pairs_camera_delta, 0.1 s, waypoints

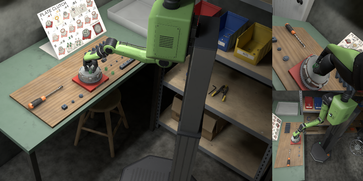R -253 -113 2076, -10 71 70, -94 -30 16, 7, tips 15 31 124, 15 63 126, 6 43 74, -10 40 66. Base. Camera 2317, 4 -73 -69

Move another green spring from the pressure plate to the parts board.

position x=+0 y=+1 z=+0 rotation rx=+0.2 ry=+0.2 rz=+0.1 grip=-7 thumb thumb_x=+0 thumb_y=+4 thumb_z=+0 index index_x=+1 index_y=-6 index_z=+0 middle middle_x=+0 middle_y=+0 middle_z=+0 ring ring_x=+0 ring_y=+0 ring_z=+0 | base forward=+0 left=+0 turn_left=+0.0
